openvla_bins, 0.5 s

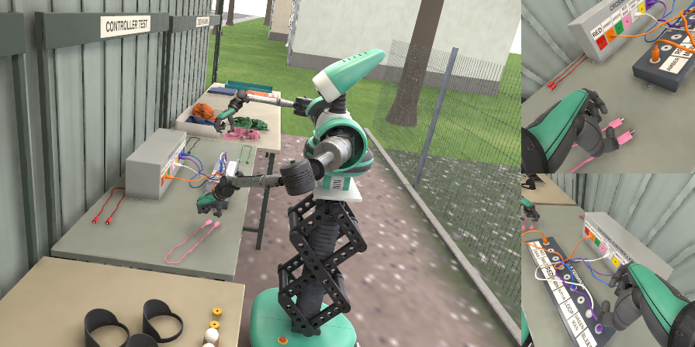R -183 -202 2131, 1 99 12, -88 7 -48, 16, tips 17 25 107, 17 68 108, 6 44 75, -10 41 66, -21 39 60. L -201 165 1656, -3 85 53, 90 26 -36, 16, tips 17 -26 107, 17 -69 108, 6 -43 74, -10 -40 66, -22 -40 60. Base. Camera 1646, 13 -92 -36

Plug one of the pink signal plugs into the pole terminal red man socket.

128 128 128 128 128 128 42 128 128 128 128 128 128 128 128 128 128 128 128 128 128 128 126 140 133 129 127 127 41 128 128 128 128 128 128 128 128 128 128 128 128 128 128 128 128 128 128
